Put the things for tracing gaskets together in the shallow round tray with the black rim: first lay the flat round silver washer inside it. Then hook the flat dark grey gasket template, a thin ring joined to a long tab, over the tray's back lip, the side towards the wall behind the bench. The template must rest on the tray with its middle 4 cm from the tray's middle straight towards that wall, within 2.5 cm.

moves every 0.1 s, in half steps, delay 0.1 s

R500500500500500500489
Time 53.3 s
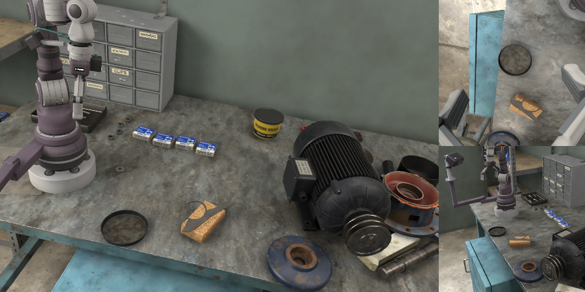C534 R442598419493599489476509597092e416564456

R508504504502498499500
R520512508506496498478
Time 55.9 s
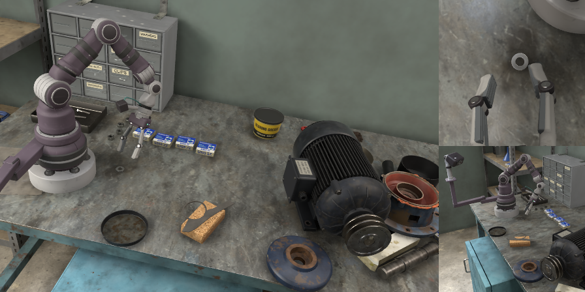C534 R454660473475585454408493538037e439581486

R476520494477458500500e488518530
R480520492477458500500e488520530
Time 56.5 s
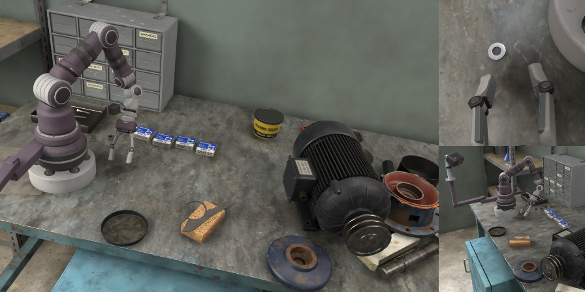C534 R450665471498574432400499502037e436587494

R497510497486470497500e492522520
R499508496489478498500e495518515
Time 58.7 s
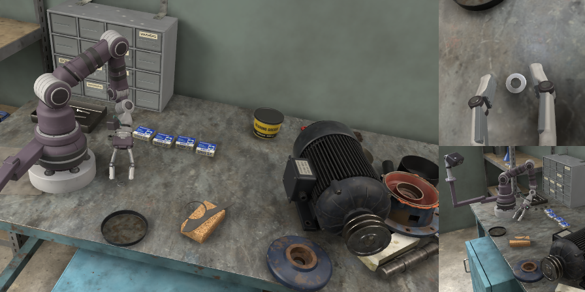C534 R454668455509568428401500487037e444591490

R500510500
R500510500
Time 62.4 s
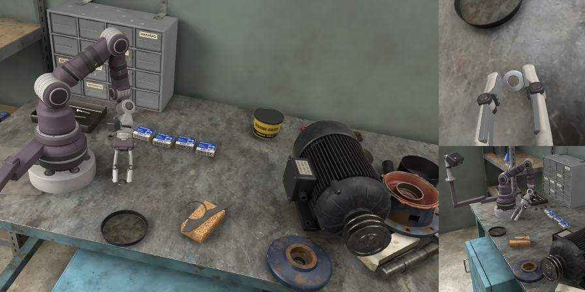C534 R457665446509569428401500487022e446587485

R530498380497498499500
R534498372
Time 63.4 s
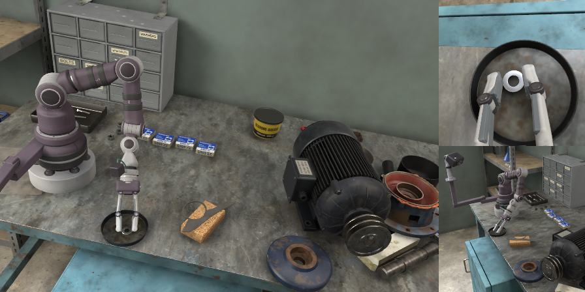C534 R466670412510568427401500486022e458595465

hold
hold
R500500500500500500511
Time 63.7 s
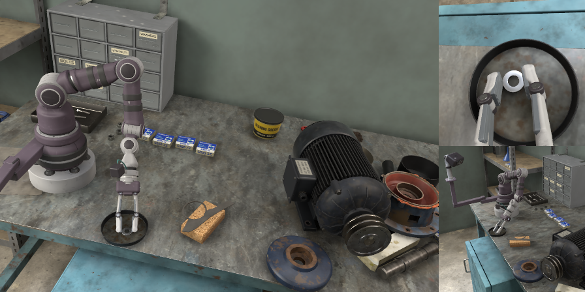C534 R466670412510568427401500486022e458595465

hold
hold
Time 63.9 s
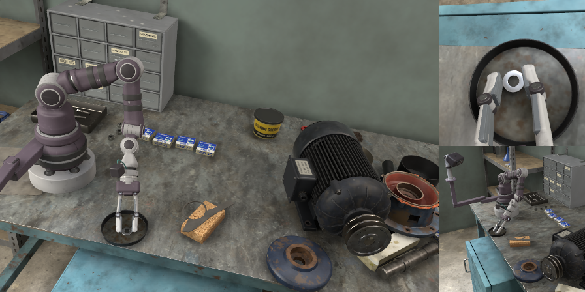C534 R466670412510568427401500486027e458595465

hold
hold
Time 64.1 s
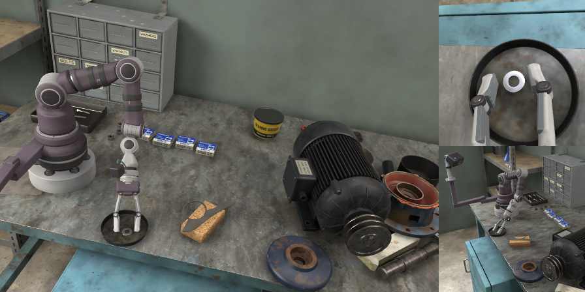C534 R466670412510568427401500486033e458595465

hold
R500494500
R500480500
R513470506500498500496
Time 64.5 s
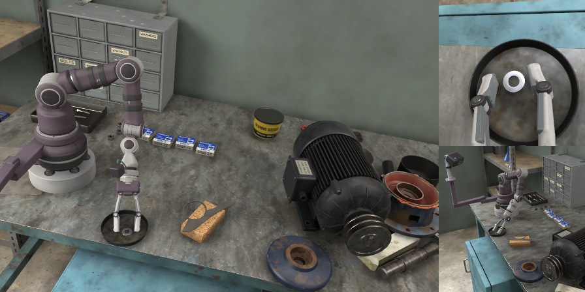C534 R466669412510568427401500486033e458594465

R533464515
R559468527497496499491
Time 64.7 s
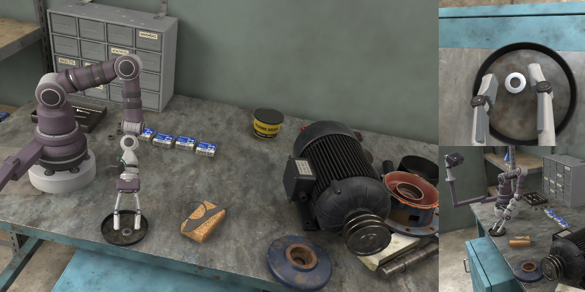C534 R467666413511568427401500486033e457591466

R582470538496496500500
R598474545494494500494
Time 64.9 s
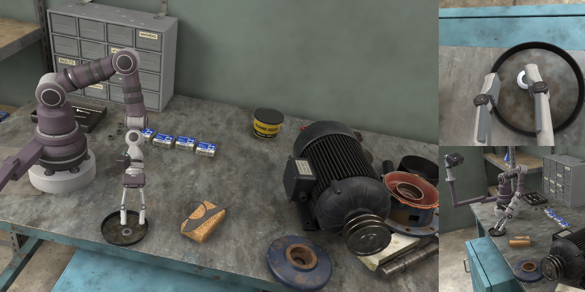C534 R473663415512567427401500485024e456590468

R603476547496494500500
R598478545495494498494
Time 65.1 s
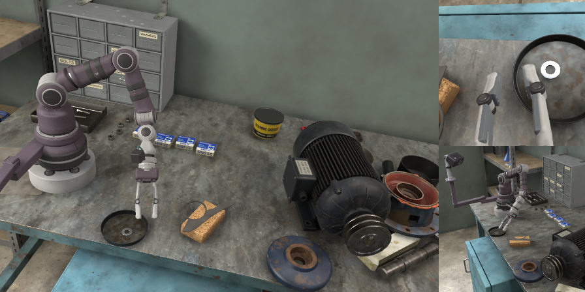C534 R481661419512566426401499483019e456591470

R587482540
R569490532497496499500
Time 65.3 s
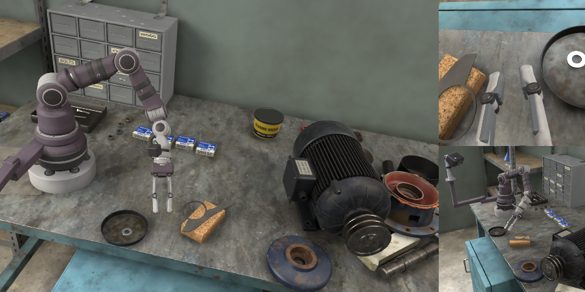C534 R490659423514565425402500482015e457594472

R546502521497496499500
R525510510
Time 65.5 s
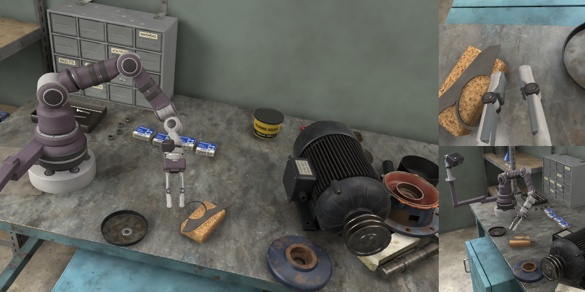C534 R496658426515565425402500481015e457597473

hold
hold
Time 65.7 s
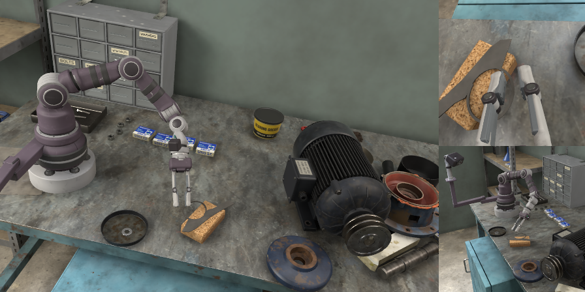C534 R497659427515564425402500480015e458599473

hold
hold
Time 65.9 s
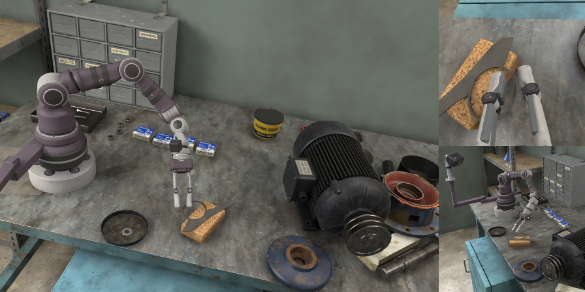C534 R498660427516564425402500480015e458599473

R501510502
R501518502
R501524502
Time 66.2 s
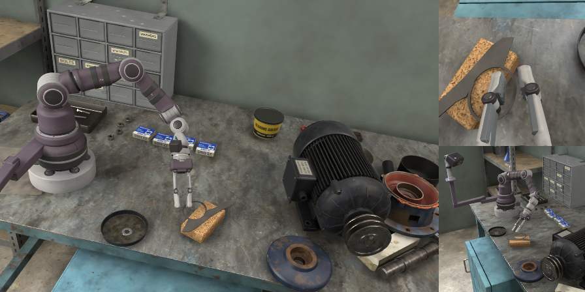C534 R498661427516564425402500480015e458600473

R500524500
hold
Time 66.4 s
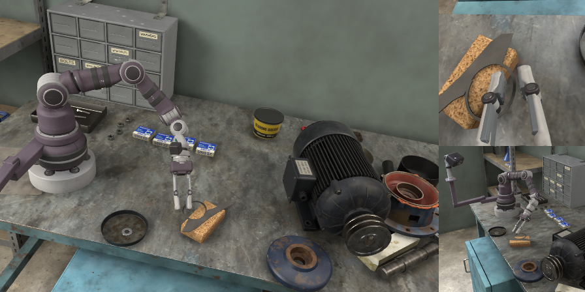C534 R498663427516564425402500480015e458601473

R500508500
hold
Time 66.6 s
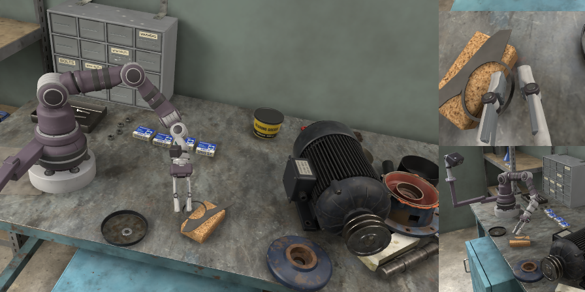C534 R498664427516564425402500480015e459602473

hold
R500500500500502500485
hold
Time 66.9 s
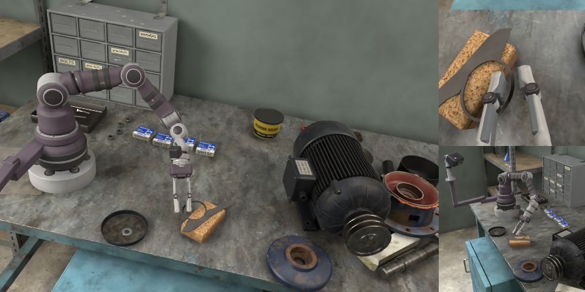C534 R498664427516564425402500480015e459602473

hold
hold
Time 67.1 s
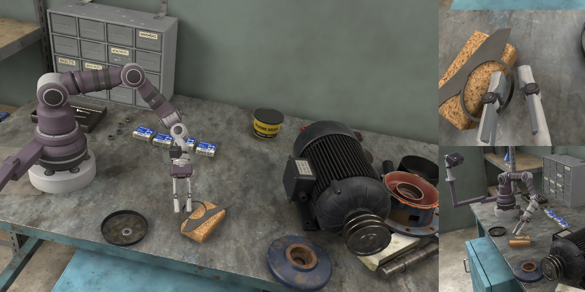C534 R498664427515564425402500480011e459602473

hold
hold
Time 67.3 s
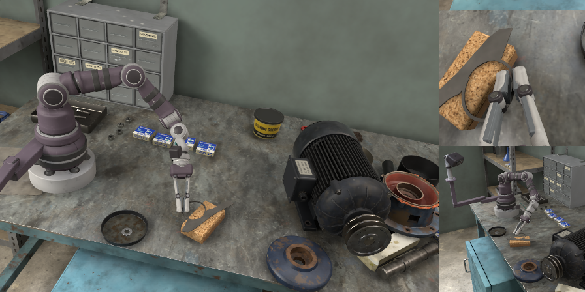C534 R498664427515564425402500480003e459602473

hold
hold
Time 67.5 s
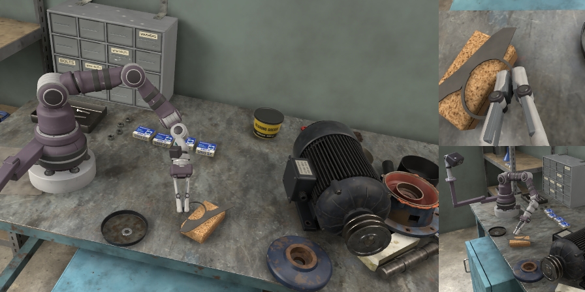C534 R498664427515564425402500480003e459602473

R500498500
R500494500
R500486500
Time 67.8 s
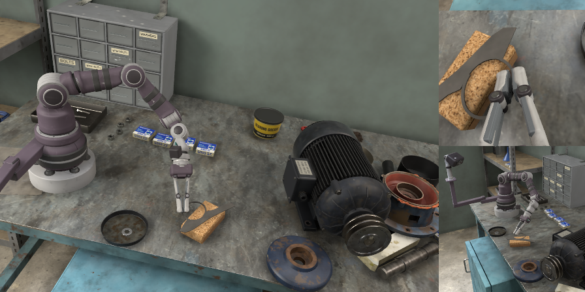C534 R498664427515564425402500480002e459602473

R497478499
R496474500
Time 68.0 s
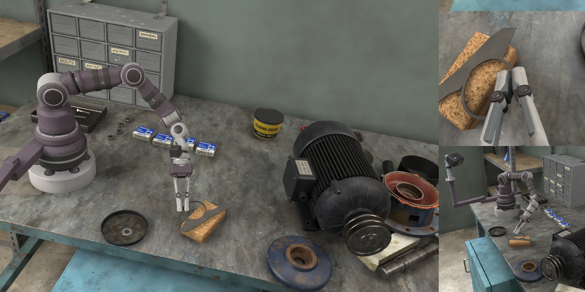C534 R498663427515564425402500480002e458601473

R493476498
R496482500
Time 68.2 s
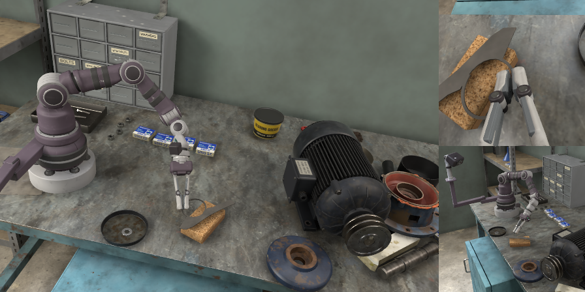C534 R497660427515564425402500480002e458599474

R497490499
hold
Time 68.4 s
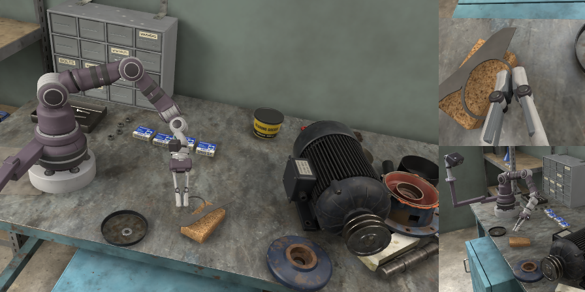C534 R497659427515564425402500480002e457598474

hold
hold
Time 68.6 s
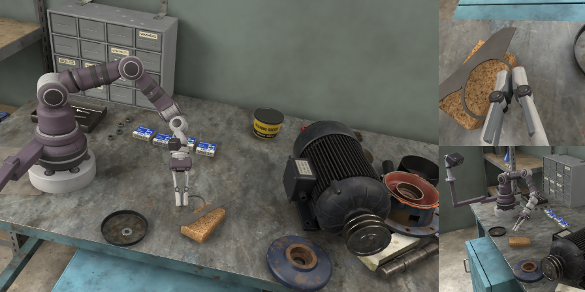C534 R497659427515564425402500480002e457598474

R485500501
R467504502500502500500
R437508504500506500500
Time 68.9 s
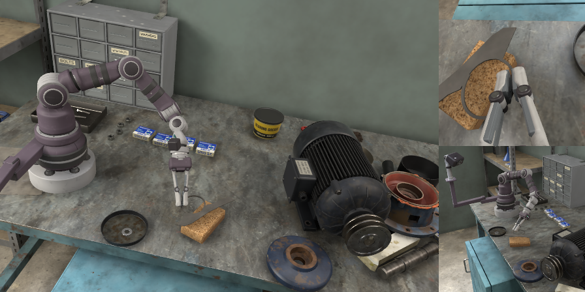C534 R496659427515564425402500480002e457596474

R415510506500508500500
R391514506500512500500
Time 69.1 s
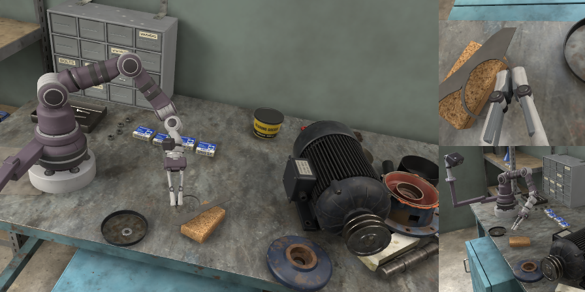C534 R490660427514564424402501482002e455594475

R377514507501514502500
R370516505501514502500
